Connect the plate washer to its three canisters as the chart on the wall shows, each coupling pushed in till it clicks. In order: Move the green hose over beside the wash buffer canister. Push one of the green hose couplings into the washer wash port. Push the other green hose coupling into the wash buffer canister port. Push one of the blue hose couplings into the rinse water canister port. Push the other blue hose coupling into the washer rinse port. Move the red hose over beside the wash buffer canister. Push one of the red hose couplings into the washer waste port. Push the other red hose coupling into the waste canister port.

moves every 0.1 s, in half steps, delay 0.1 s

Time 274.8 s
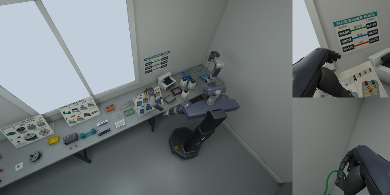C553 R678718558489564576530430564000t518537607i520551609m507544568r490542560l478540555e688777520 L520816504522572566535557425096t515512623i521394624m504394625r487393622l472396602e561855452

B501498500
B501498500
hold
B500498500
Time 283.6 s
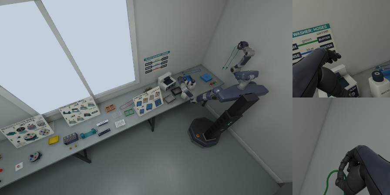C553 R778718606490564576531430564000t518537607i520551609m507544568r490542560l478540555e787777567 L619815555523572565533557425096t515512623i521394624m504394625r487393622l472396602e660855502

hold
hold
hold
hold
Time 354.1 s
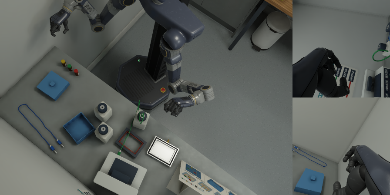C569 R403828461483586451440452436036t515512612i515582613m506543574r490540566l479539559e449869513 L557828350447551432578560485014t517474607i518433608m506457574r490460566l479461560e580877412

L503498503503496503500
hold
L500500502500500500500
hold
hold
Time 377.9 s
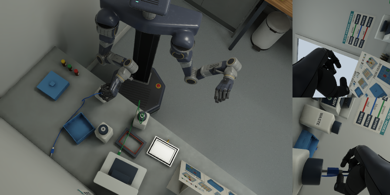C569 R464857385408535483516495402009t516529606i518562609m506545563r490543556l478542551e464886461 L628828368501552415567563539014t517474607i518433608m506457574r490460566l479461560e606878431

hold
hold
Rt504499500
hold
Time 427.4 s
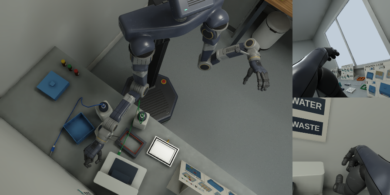C569 R460864286495573432427451452014t517527606i517568607m506544574r490540566l479539560e520860399 L665806386487555417483581556096t515520618i521386619m504385620r487384617l472388597e623860448

R409546528510532484500
R411546531510532482500
R412546533510532482500
R414548533510532484500
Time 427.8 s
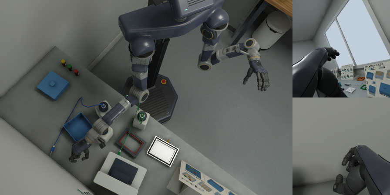C569 R437876293490580441410467471014t517527606i517568607m506544574r490540566l479539560e519857389 L665806386487555417483581556096t515520618i521386619m504385620r487384617l472388597e623860448

R416548534510532484500
R420546535510534482500
R424544534510534482500
R426544534510532482500
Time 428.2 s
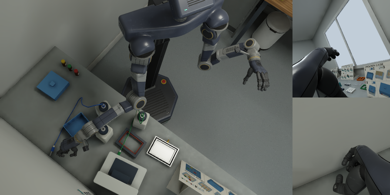C569 R419887300488586450402481492014t517527606i517568607m506544574r490540566l479539560e515851377 L665806386487555417483581556096t515520618i521386619m504385620r487384617l472388597e623860448

R430544535510532482500
R437542533510532484500
R449538527510530484500
R457534525508526485500
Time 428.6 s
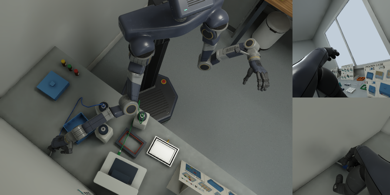C569 R406897306489590458401493513014t517527606i517568607m506544574r490540566l479539560e504842366 L665806386487555417483581556096t515520618i521386619m504385620r487384617l472388597e623860448

R471528520506516491500
R482524514503508497500
R492514508
hold
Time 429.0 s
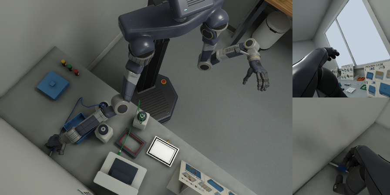C569 R399904310491593464403500525014t517527606i517568607m506544574r490540566l479539560e493837364 L665806386487555417483581556096t515520618i521386619m504385620r487384617l472388597e623860448

R501496502
hold
R499498506
R484502517500502500500
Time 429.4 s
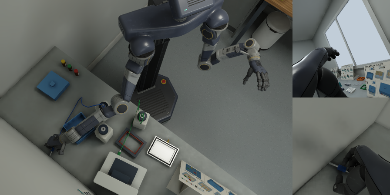C569 R398904311490593464403500526014t517527606i517568607m506544574r490540566l479539560e493837365 L665806386487555417483581556096t515520618i521386619m504385620r487384617l472388597e623860448

R471506528500504500500
R479512522
R494520509
R501524502
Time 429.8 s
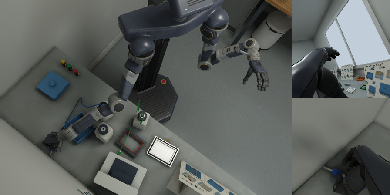C569 R394906314490593464404500527014t517527606i517568607m506544574r490540566l479539560e489837366 L665806386487555417483581556096t515520618i521386619m504385620r487384617l472388597e623860448

R502524500
R501520502
R501516502
hold
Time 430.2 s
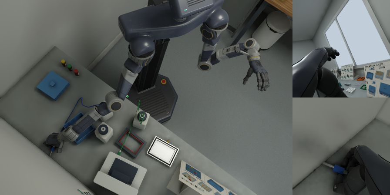C569 R394912314490593464404500527014t517527606i517568607m506544574r490540566l479539560e485836368 L665806386487555417483581556096t515520618i521386619m504385620r487384617l472388597e623860448

Rt500500501
hold
hold
Rt500504501i500496501
hold
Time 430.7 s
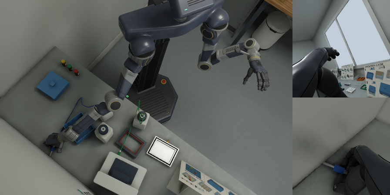C569 R394912314490593464404500527014t518527606i517567607m506544574r490540566l479539560e484836369 L665806386487555417483581556096t515520618i521386619m504385620r487384617l472388597e623860448

Rt500504500i501495500
Rt500503500i501495500
Ri501495500
Rt499502500i500495500
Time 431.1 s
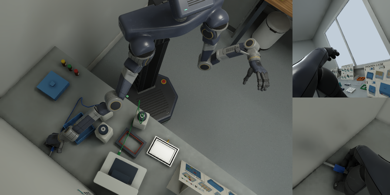C569 R394912314490593464404500527007t518531606i518562608m507544574r490540566l479539560e484836368 L665806386487555417483581556096t515520618i521386619m504385620r487384617l472388597e623860448

Rt499501499i500497499
Rt500508496i501491495m500500497r500500498l500500498
Rt501515492i503486491r500500497l501500497
Rt502516492i503485491m500500497r500500497
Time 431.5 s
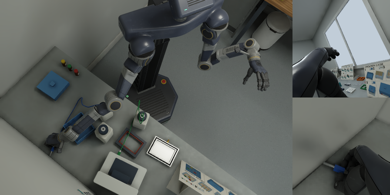C569 R394913314490593464404500527004t518532605i518559607m507544573r490540565l479539559e484836368 L665806386487555417483581556096t515520618i521386619m504385620r487384617l472388597e623860448

R503488507t502518491i503485492m500500497r500500497l501501497
R506464512m500500497r500500497
R511434515t501513494i501488495m500500497r500500497l500500498
R520410519t501508496i501492497m500500497r500500497l500500498
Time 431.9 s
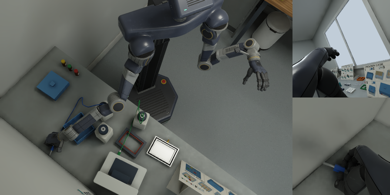C569 R395908315490593464404500527003t518533606i519558607m507544569r490540561l479540555e488838367 L665806386487555417483581556096t515520618i521386619m504385620r487384617l472388597e623860448

R525398516m500500497l500500498
R526394510498502500500t501510494i502490495m500500497r500501497l500501498
R527394508494502501500t501512493i502488494m500500497l500501498e544492479
R527394506489504502500t502514492i503487493
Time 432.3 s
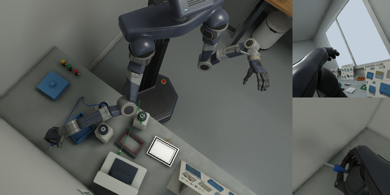C569 R400886318489592463404500528003t518533606i518558607m507544565r490541557l479540553e501839363 L665806386487555417483581556096t515520618i521386619m504385620r487384617l472388597e623860448

R528396504487506501500t502516491i503486492m500501498r499501499l500501499
R528396502483506502500t502517490i503484491r499502499
R528396504479508503500
R528396504476510505500
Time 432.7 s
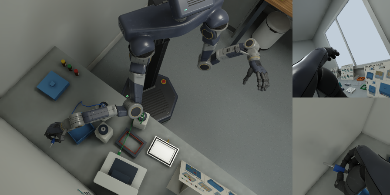C569 R406863318486587453405502532003t518533606i519558607m507545563r490542556l478541551e510837360 L665806386487555417483581556096t515520618i521386619m504385620r487384617l472388597e623859448

R528396502474510504500
R528398504472510504500
R529400507470512505500e531476481
R531400509470512505500t503515491i502486492
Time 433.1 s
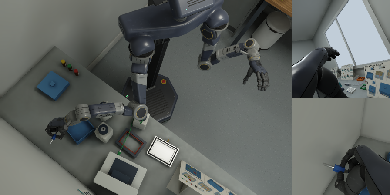C569 R412840318478575438408505539003t517534606i520558607m507545562r490542556l478542551e516834357 L665806386487555417483581556096t515520618i521386619m504385620r487384617l472388597e623859448

R534400512468512505500t502511494i500490495r500501499l500501499
R533400516468512505500
R535402518468512505500t501513492i502489494r500501500
R536404521468510505500t501512493i502489495
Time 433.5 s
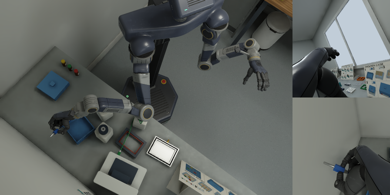C569 R419817320469558424412512546003t518533606i518558607m507545562r490543555l478543550e523829353 L665806386487555417483581556096t515520618i521386619m504385620r487384617l472388597e623859448

R537406525468510505500t501507496i501493498
R537406527470510505500
R538408529470510505500i501493497
R539408534470508503500
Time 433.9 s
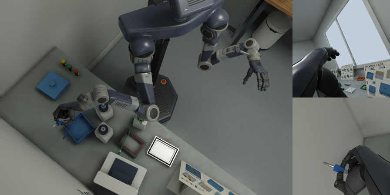C569 R427795325461537416415520549004t518533606i518559608m507545562r490543556l478543550e529823351 L665806386487555417483581556096t515520618i521386619m504385620r487384617l472388597e623859448

R540410538472508504500t501508495i502492495l501499500
R542412541474508504500i501492496
R541414543477506503500t501509494i502491495
R541414544479504501500t501511494i502489495
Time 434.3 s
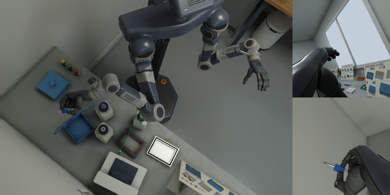C569 R435778332455520413417527549004t518533606i518559608m507545562r490544556l478542550e535815348 L665806386487555417483581556096t515520618i521386619m504385620r487384617l472388597e623859448

R543416545481504502500t501509495i502491496
R546418548483502502500t502511494i502489495
R548418548485502503500t502513493i503487493
R551418545487500501500t502514492i502486492
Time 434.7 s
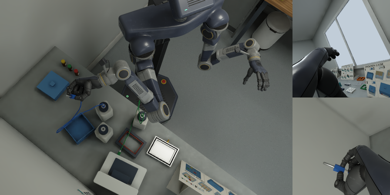C569 R445758341452507412418533547003t518533606i519559608m507545562r490544556l478542550e539802345 L665806386487555417483581556096t515520618i521386619m504385620r487384617l472388597e623859448

R558422542490500500500t502516491i499484491
R563424539494498499500t504517490i496485491
R569432530496498499500
R574444519496498499500
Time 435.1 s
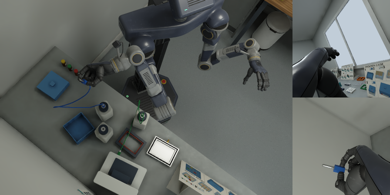C569 R460739352452500412418537544002t517534606i519558608m507545562r490544556l478542550e544786345 L665806386487555417483581556096t515520618i521386619m504385620r487384617l472388597e623859448

R566460509
R549476501498498500500
R530490497
R511498498500498500500t502515491i503486492
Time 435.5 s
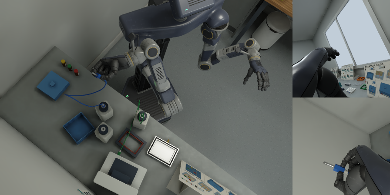C569 R473732353453498412418538543003t518534606i518558608m507545562r490544556l478542550e550782348 L666806386487555417483581556096t515520618i521386619m504385620r487384617l472388597e623859448

Rt502511494i502490495r500500499
Rt501507496i501494497m500500499l500501500
hold
Rt501507496
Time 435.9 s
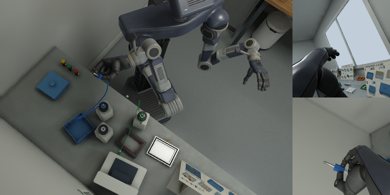C569 R474732353454498411418538542003t519534606i518559608m507545562r490543555l478542550e551782348 L665806386487555417483581556096t515520618i521386619m504385620r487384617l472388597e623859448

Rm500500501
R498500500
hold
hold
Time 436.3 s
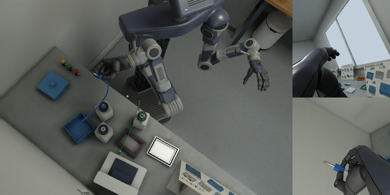C569 R474732353454498411418538542003t519534606i518559608m507545563r490543555l478543550e551783348 L665806386487555417483581556096t515520618i521386619m504385620r487384617l472388597e623859448

hold
R497500503
hold
hold
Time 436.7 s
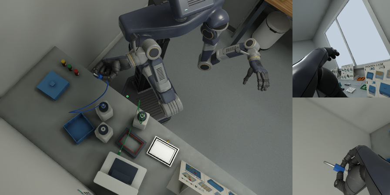C569 R473732353454498411418538542003t519534606i518559608m507545563r490543555l478543550e551783348 L665806386487555417483581556096t515520618i521386619m504385620r487384617l472388597e623859448

hold
R511512488
R527526471500500498500
R542542452503500497500
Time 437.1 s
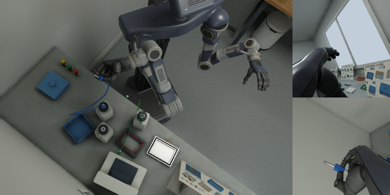C569 R475734351454498411418538542003t519534606i518559608m507545563r490543555l478543550e551785348 L665806386487555417483581556096t515520618i521386619m504385620r487384617l472388597e623859448

R553552440505502495500
R558556436508504492500
R558558436509504490500i502491496r500500501l500499501e517574533
R556558435509504486500t501509495i502489495e534554541
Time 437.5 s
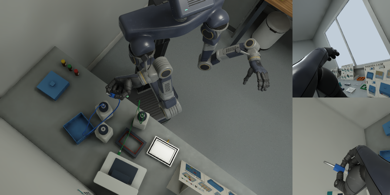C569 R487745337452505413421540546003t519534606i518559608m507545563r490543555l478542550e554804352 L665806386487555417483581556096t515520618i521386619m504385620r487384617l472388597e623859448

R552558434512504484500i502490495e548532548
R549558431514506483500e547514544
R545558430515506481500t500507496i501493496r500500499e543498537
R542560428516506477500e540482530
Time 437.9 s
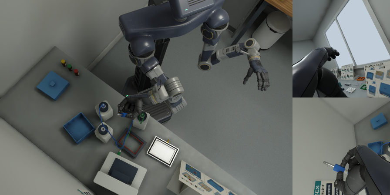C569 R499759322449519416428545553003t519534606i519559608m507545563r490543556l478542551e563812362 L666806386487555417483581556096t515520618i521386619m504385620r487384617l472388597e623860448

R538560427514506475500t501509495i502491495e534470520
R535562428515504473500t501507496i502491496e531460516
R536566434517504473500t501509495i502490495e523458507
R542574450517504471500t501511494i501488494e522460511
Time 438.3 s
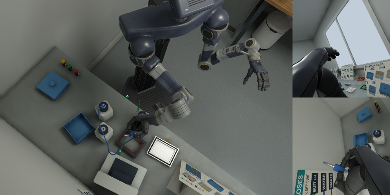C569 R508774305451538422440550562003t518534606i519559608m507545563r490543556l478542551e570806367 L665806386487555417483581556096t515520618i521386619m504385620r487384617l472388597e623860448

R547580466515504471500t502513493i502486493e528460521
R550582481513504470500t502515492i503485492e526468522
R551584493514502468500t502516491i503484491e523472524
R551586502514502466500e521472523
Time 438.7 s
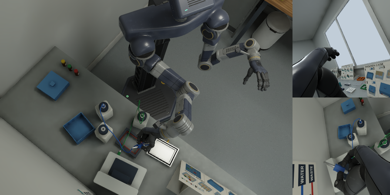C569 R519793299458556429454554570003t518534606i519558607m507545563r490543556l478542551e576799370 L666806386487555417483581556096t515520618i521386619m504385620r487384617l472388597e623860448

R551586510512502466500e516486520
R552586514512502468500e517488524
R551586518510502467500e518484527
R550584522510500467500e516496528
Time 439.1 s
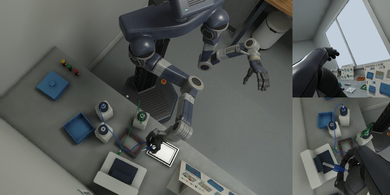C569 R532813301473571435469557576003t518534606i520558607m507545563r490543556l478542551e580795376 L665806386487555417483581556096t515520618i521386619m504385620r487384617l472388597e623860448

R552582524507498469500e513508526
R551584526507498471500e512514527
R550584530507498471500e511512525
R548584530506498473500e509516525
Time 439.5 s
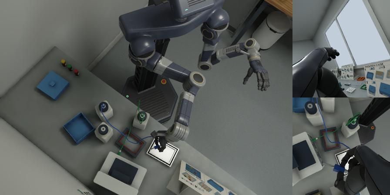C569 R543830305489578439480559578003t518534606i520558607m507545563r490543556l478542551e584796383 L666806386487555417483581556096t515520618i521386619m504385620r487384617l472388597e623860448

R548586530504496474500e508524529
R547588529504494476500e507526530
R543590528503494478500e504524526
R537592527502492482500
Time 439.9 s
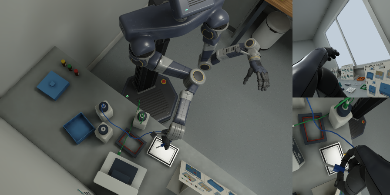C569 R555850312506581441490559580003t518534606i520558607m507545563r490543556l478542551e586801390 L666806386487555417483581556096t515520618i521386619m504385620r487384617l472388597e623860448

R531594524501488486500
R520596519499480496500
R511592515499474504500
R498578508499470512500
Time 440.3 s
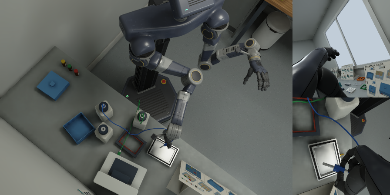C569 R563874317520580444485559579003t518534606i520558607m507545563r490543556l478542551e585809395 L666806386487555417483581556096t515520618i521386619m504385620r487384617l472388597e623859448

R485564501498468516500e484542509
R474550496498468518500t503517490e485536505
R467540492497468520500t503513493i501488493e481540502
R462532489497470522500t503510495i501490495l501501499e473548502
